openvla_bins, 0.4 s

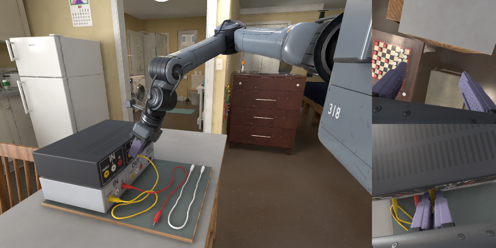R -167 90 628, -47 79 40, 27 -31 91, 10. L -313 45 -61, -18 80 57, 95 28 -10, 94. Base. Camera 428, 0 -95 -32

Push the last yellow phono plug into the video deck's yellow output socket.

128 128 128 127 128 128 63 128 128 128 128 128 128 255 128 128 128
